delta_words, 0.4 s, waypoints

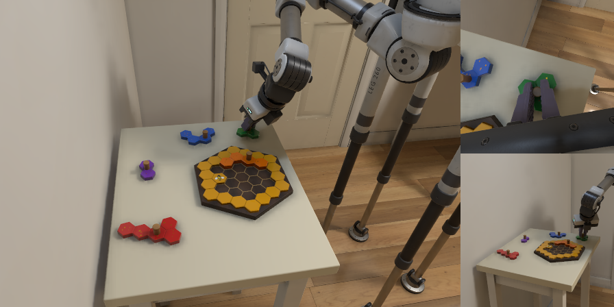R 70 512 749, -32 86 39, 76 -1 65, 12. Camera 1390, 3 63 77, 100 -4 0

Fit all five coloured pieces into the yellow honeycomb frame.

R up 20 close 12
